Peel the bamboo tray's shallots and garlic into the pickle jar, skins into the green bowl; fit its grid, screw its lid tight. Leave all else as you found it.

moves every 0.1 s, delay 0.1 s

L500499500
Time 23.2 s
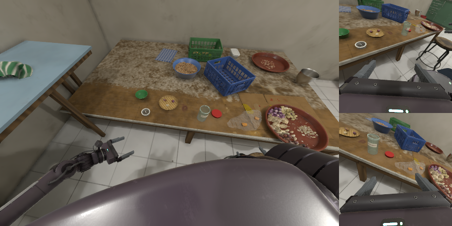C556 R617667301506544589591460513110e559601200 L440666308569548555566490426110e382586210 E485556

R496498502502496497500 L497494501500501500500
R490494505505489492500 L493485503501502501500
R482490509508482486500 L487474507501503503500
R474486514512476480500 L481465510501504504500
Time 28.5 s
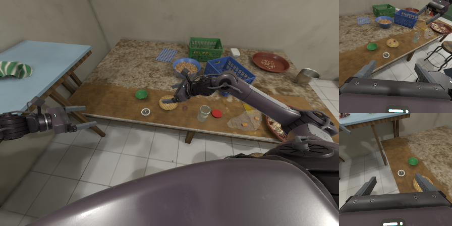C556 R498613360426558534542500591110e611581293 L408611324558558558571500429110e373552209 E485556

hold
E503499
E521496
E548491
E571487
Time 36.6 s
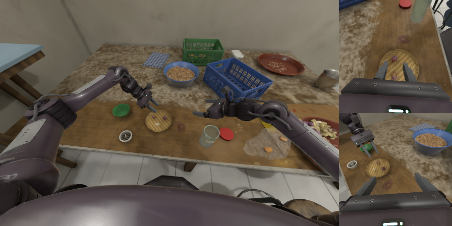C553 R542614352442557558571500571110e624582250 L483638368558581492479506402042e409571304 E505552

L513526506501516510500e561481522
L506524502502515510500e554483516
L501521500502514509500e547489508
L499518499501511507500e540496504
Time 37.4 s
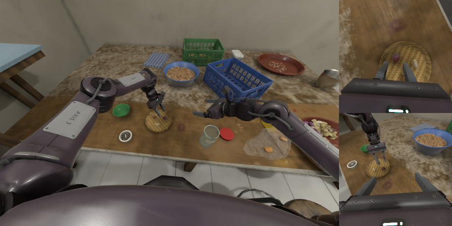C553 R542614352442557558571500571110e624582250 L488654371536591477446500416042e445560317 E505552

hold
hold
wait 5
L499499498
hold
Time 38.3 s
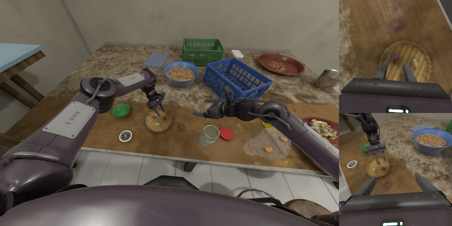C553 R542614352442557558571500571110e624582250 L488654371535591478446500416042e445561316 E505552

hold
L501504497
L503508496500501500500
L505513495500503500500e511507499
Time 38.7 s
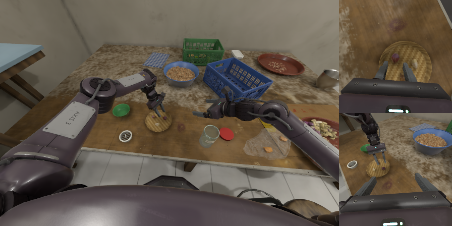C553 R542614352442557558571500571110e624582250 L488655370535591477446500416042e445561316 E505552

L507516494500503500500e510507499
L507515494e508508498
L504511495e506508498
L503508496e504505499
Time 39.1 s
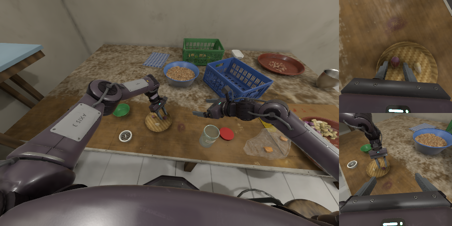C553 R542614352442557558571500571110e624582250 L491662368534591476444500417042e448563316 E505552

L502506497e504504499
Le503503499
L500500499
hold
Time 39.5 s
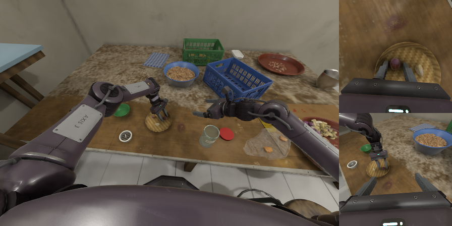C553 R542614352442557558571500571110e624582250 L492664368534591476444500417042e449564316 E505552

hold
R499499500500500500460 L499499499500500499495
R499499500500500500460
R500499499500500500460 L499499498500500500500
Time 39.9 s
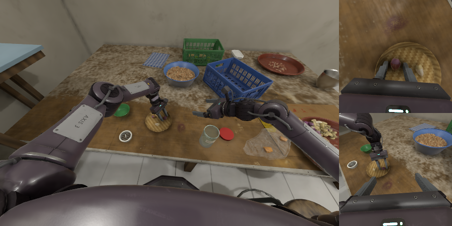C553 R542614352442557558571500571110e624582250 L492664368535591476444500417042e449565316 E505552

hold
L499499499500500500495
R499499500500500500460 L499499499
R499499500500500500460 L500499498500500500495
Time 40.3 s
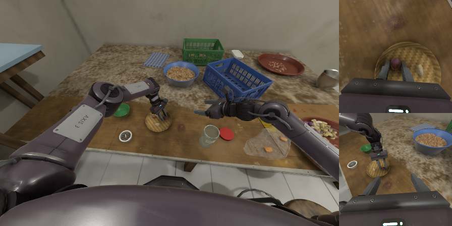C553 R542614352442557558571500571079e624582250 L492664368535591476444500417032e449565316 E505552

R499499499500500500462
L499499499500500500495
hold
L500499498500500500495
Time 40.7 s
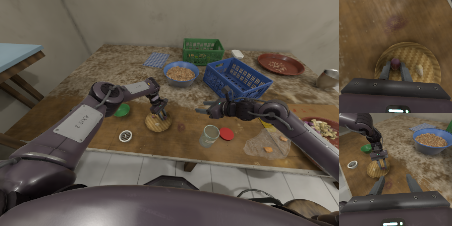C553 R542614352442557558571501571053e624582250 L492664368535591476444500417027e449565316 E505552

hold
L499499499
L499499499500500500504
hold
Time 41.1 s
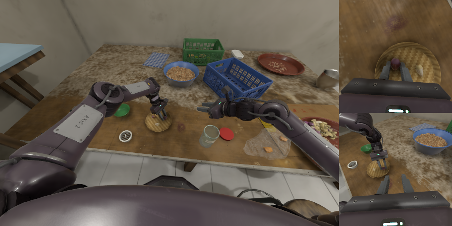C553 R542614352442557558571501571033e624582250 L492664368535591476444500417026e449565316 E505552

hold
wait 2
R498499499501499499500
R489501499502497498500
R477503499504494497500
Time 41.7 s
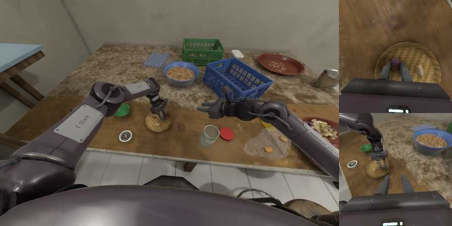C553 R541614352442557557570499572033e624582250 L492664368534591476443499418026e449565316 E505552

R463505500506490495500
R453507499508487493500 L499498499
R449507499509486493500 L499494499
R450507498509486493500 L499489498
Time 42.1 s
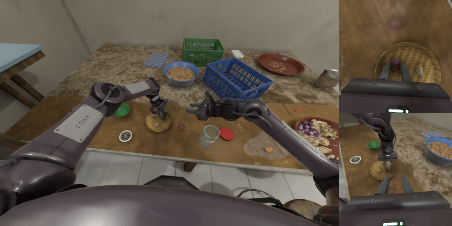C553 R524617352437557553556486581033e618588258 L492664368534591476443499418026e449565316 E505552

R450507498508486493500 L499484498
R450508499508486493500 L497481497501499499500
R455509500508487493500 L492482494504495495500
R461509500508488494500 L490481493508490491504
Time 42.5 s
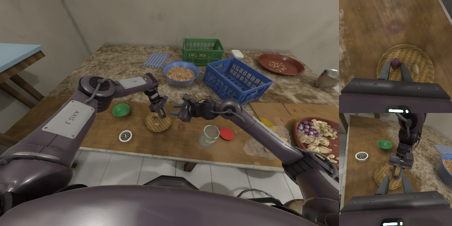C553 R502621352432557546536470589033e606594270 L491657367536591478445502417027e444559316 E505552

R468508501507489494500 L488479493511487488500
R476508502507489494500 L485478491513485486500
R481509502507488494500 L482478489514483485500e427502460
R483510503507487494500 L479477488516480483500e432502450
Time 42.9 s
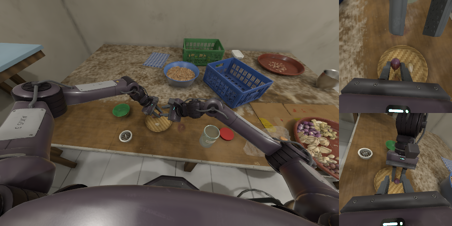C553 R489625353430559541516458589033e598595278 L485648364554584504466526410026e410558308 E505552

R484511504508487494500 L478475487517479482500
R486510503507489495500 L481478488514483484500
R491507503505493496500 L486484491511488489500
R497503502502496498500e496495506 L493492495506494494500
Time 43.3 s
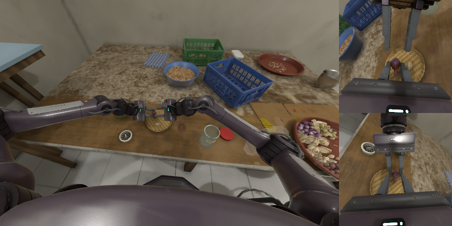C553 R482630355429561534497448585033e592593285 L476638360566565538501550414026e385559285 E505552

hold
L501500499500500500500
hold
R500499499
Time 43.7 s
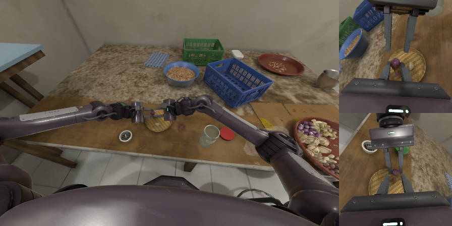C553 R482630355429562533494447585033e591592286 L475638359567561543506553415026e382560280 E505552

hold
L501499499
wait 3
L501499500
R501498499 L502499500
hold
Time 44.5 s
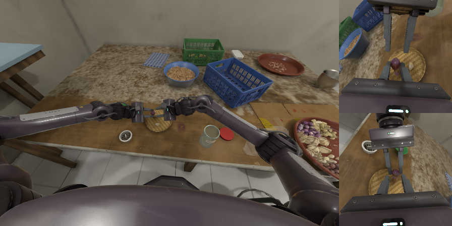C553 R482630355429562533494447585033e591592286 L475638359567561542505553415026e382560281 E505552

R501499499 L501499500
hold
hold
R499500500500500500491e499497503
R497502501e499495504
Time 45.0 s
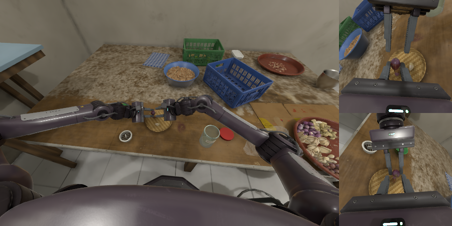C553 R482630355429562533494447585033e591592286 L476638359567561542505553415026e382560281 E505552

R496503502e497496505
R495504503e496497505
R494505503500500501500e496496505
R494504503e496496505
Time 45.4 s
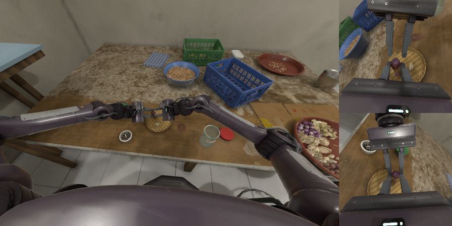C553 R480632356429562533494447585024e590590288 L476638359567561542505553415026e382560281 E505552

R495504502e496496505
R496504502e496496505
R496502501e496498503
R497502500e496500502
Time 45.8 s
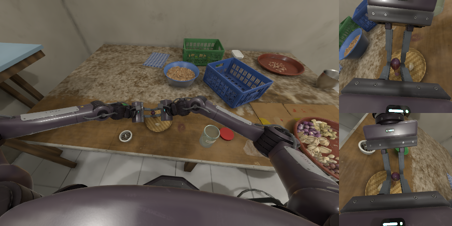C553 R477634357428561533494447585024e588589290 L476638359567561542505553415026e382560281 E505552

R498501500
R499501500
hold
hold
R500500499500500500495
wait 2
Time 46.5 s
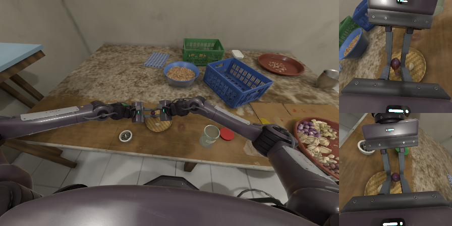C553 R476635358428561533495447585024e587589290 L475638359567561542505553415026e382560281 E505552

hold
hold
R500500499500500500495
hold
R500500500500500500504
hold
hold
R500500499
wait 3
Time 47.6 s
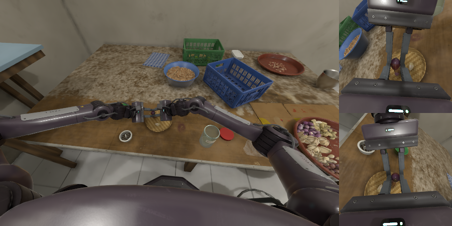C553 R477635358428561534495447585022e588589290 L476638359567561542505553415026e382560281 E505552

R501499499 L500499500
R504496497 L499500500
R508493495 L496502501
R512489494 L494503502
R519487492498502499500 L489504504498496500500
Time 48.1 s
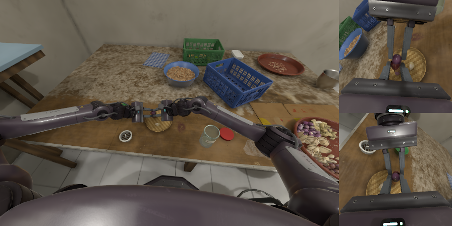C553 R480632356428561534495447585022e591588289 L474638360567561542505553415026e382560281 E505552

R527487488493506498500 L481504508494489499500
R536487484487511497500 L470503513490480498500
R546487481481516496500 L457503518487471496500
R552488479478520495500 L449502522486465494500
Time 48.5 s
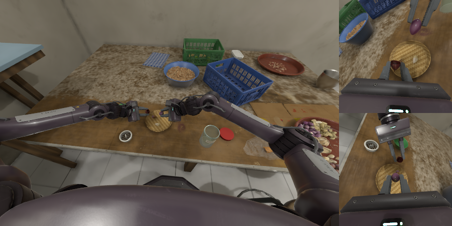C553 R492628351435568533504460592022e598585286 L464640364558565549526543413026e381560279 E505552

R554488477477522494500 L447501523486462493500
R554488477478523493500 L448501522488462492500
R554487477480524493500e518477494 L448501522491461490500
R554488477482525492500e520467494 L448500522494461489500e500499500
